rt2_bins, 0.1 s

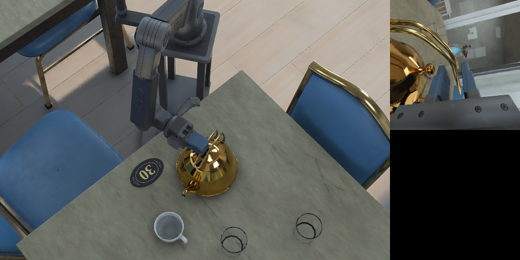R 395 135 939, 39 92 0, 4 -1 100, 24. Camera 1130 232 2674, -41 -7 -91, -21 98 2

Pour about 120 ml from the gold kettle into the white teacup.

0 122 114 132 128 129 128 82
